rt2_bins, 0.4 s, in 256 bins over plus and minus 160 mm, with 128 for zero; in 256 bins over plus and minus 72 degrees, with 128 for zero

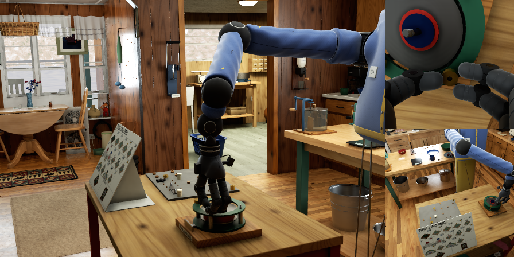R 799 168 935, 1 -4 -100, -34 94 -4, 15, tips 0 -20 158, 15 20 161, -15 16 159. Base. Camera 1013 1394 1396, -13 -98 -17, -99 14 -3

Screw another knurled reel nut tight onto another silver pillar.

0 128 129 128 128 127 209 231 128 128 128 128 128 128 128 128 128 128 128 128
